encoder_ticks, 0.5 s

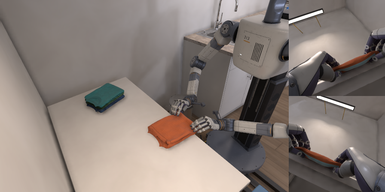R joints 15 33 -61 85 -121 -46 161, 536 -67 796, 79 52 -32, 34 7 94, 4, tips 15 35 125, 22 54 126, 3 54 127, -12 50 123, -28 49 109. L joints 13 27 -67 90 -99 -63 132, 513 63 796, 92 -22 -33, -35 -6 -93, 3, tips 15 -35 125, 22 -54 126, 4 -54 127, -13 -50 123, -27 -49 109. Torso joints 685. Base. Camera 995 637 1567, -27 -76 -59, -92 39 -8
2222,2422,1349,3015,672,1524,3882,4,15,35,125,22,54,126,3,54,127,-12,50,123,-28,49,109,2192,2361,1284,3070,921,1336,3545,3,15,-35,125,22,-54,126,4,-54,127,-13,-50,123,-27,-49,109,685,0,0,2048

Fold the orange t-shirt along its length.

2159,2456,1456,3182,860,1714,3707,0,17,57,117,20,41,121,4,46,122,-12,45,121,-28,49,109,2162,2394,1337,3227,1096,1416,3386,0,17,-58,117,20,-42,121,5,-47,123,-12,-46,121,-27,-50,109,685,0,0,2048
